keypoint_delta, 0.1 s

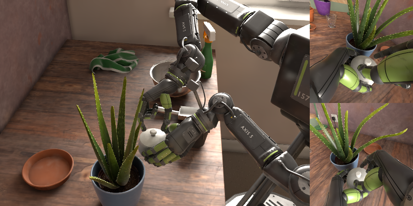R 7 614 670, -1 80 -60, -100 -6 -7, 24, tips 15 20 124, 15 74 125, 6 44 74, -10 40 66, -21 39 60. L 5 671 659, -72 63 30, 38 0 92, 79, tips 14 1 124, 21 -91 126, 4 -94 125, -13 -89 122, -27 -91 109. Camera 785, 1 62 78, 100 -2 0

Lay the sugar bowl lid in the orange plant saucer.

R500508496494500500504501501t500504500i500496500m500500500r500500499l500500500 L500499500495500486506500514t501473500i500514500m500508500r500505500l500500500
